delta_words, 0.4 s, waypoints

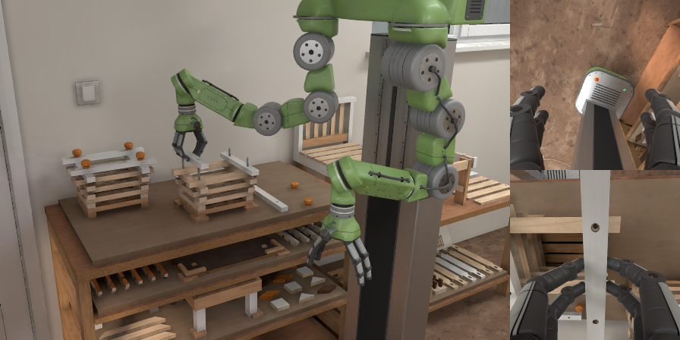R -219 534 1696, 4 100 2, -86 5 -52, 22, tips 18 -18 146, 18 20 146, -18 20 146, -18 -18 145. L 217 660 1152, 0 100 0, -77 0 64, 126, tips 18 74 147, 18 -74 147, -18 -74 147, -18 74 147. Base. Camera 770, 0 33 95, 100 -1 0

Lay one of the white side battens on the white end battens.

R right 1 down 11 tipaway 0 close 15t500520491i500472487m500471487r500526488 L right 0 tipaway 0 B500500500
